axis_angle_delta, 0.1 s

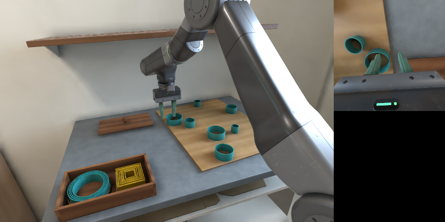R 675 109 70, 1 0 -100, -1 100 0, 41. Base. Camera -43 304 437, 88 -23 -42, -28 -96 -5

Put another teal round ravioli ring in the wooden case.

position: 2.8 -3.0 -0.2; rotation: -0.33 0.94 0.00 0.6
